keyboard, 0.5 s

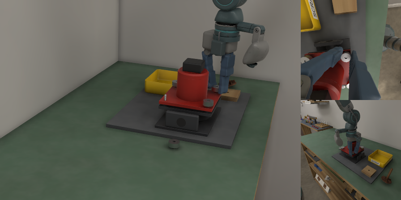R 206 400 1146, 1 100 0, 75 0 -66, 24. Camera 488, 1 36 93, 100 -4 0

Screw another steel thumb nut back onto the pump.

> a8 r1 s8 e55 x24
